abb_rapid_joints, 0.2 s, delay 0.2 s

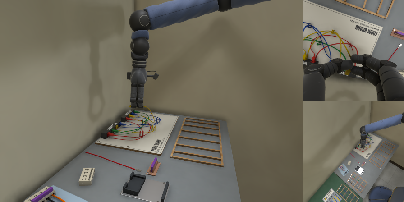R joints 91 68 -109 101 -71 -4 28, 678 -556 164, 2 0 -100, -7 100 0, 0, tips 0 -13 158, 15 3 160, -15 4 160. Torso joints 863. Base. Camera 538 330 446, 9 -96 -27, -99 -10 4
MoveAbsJ [90.9,68.2,-108.9,100.6,-71.3,-3.8,28.0], vmax, fine, tool0;
g_MoveTo 0.0;
Set_thumb [0.0,-12.5,158.3];
Set_index [15.2,2.5,160.2];
Set_middle [-15.2,4.0,160.0];
Set_torso [862.8];
Set_base [0.0,0.0,0.0];

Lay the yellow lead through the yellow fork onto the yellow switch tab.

MoveAbsJ [89.1,66.9,-109.0,98.7,-69.6,-4.1,27.4], vmax, fine, tool0;
Set_thumb [0.0,-10.5,157.1];
Set_index [15.2,0.0,159.0];
Set_middle [-15.2,2.3,158.8];
Set_base [0.1,0.0,0.0];
